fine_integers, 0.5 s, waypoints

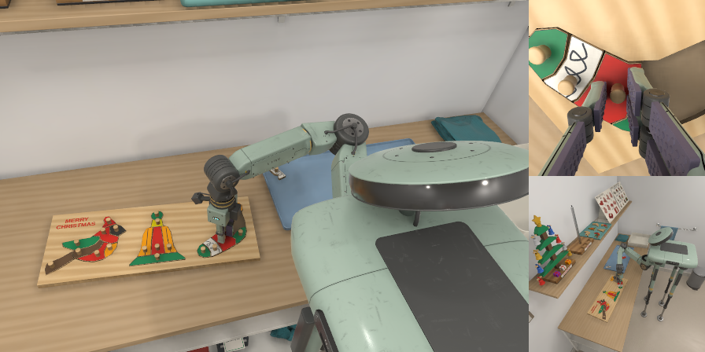R 487 250 38, 0 0 -100, 83 -56 0, 19. Base. Camera -183 368 976, 66 -22 -72, -26 -96 6
48694,25002,3754,-27769,-14652,51,1868,0,0,0

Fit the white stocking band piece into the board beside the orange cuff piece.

50262,23423,6433,-27151,-15772,22,1871,2,-1,0
